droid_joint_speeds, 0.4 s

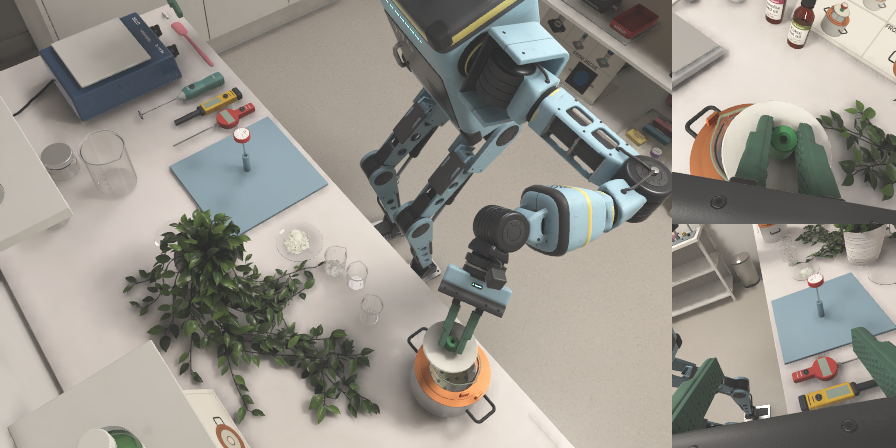R joints 92 41 -29 79 -59 99 -47, 535 -223 1157, -12 89 -44, 99 9 -8, 110. L joints 127 107 -94 116 -132 62 56, 433 662 1059, 64 50 -58, 62 -79 1, 20. Torso joints 420. Camera 815 905 2022, -27 -47 -84, -89 45 4

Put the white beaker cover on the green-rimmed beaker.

[0.02, 0.00, 0.00, 0.00, 0.00, 0.01, 0.01, 0.00, 0.02, 0.06, -0.07, -0.14, 0.05, -0.21, -0.12, 1.00, -0.005]
